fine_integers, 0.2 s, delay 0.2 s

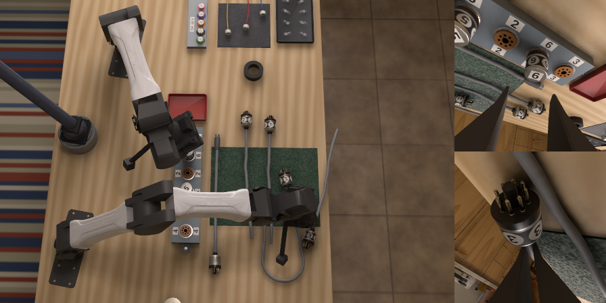R 663 -121 823, 56 39 -74, -82 13 -55, 7. L 290 -20 908, 39 23 -89, -53 85 -1, 44. Camera 523 -541 2390, -7 34 -94, 98 19 0
66339,-12113,82253,-16943,17052,-1631,719,28991,-2041,90821,-7454,25752,1619,4422

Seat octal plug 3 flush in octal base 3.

65578,-12329,86798,-14912,17220,151,0,32628,-7542,89425,-3582,27042,-3039,4422
